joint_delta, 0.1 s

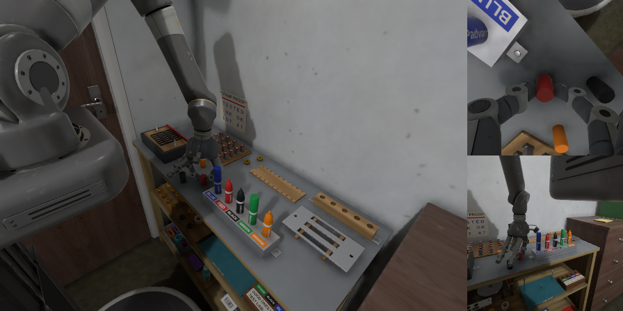R joints -42 57 -25 120 -97 -28 12, 455 138 40, -3 4 -100, -61 79 5, 20, tips 0 -23 176, 30 119 162, 0 20 178, -30 119 162. Torso joints 913. Base. Camera 80 -430 584, 57 61 -55, 74 -67 2

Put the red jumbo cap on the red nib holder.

R497495496503495497506484t500512496i500493505m500483494r500493506 B500500500
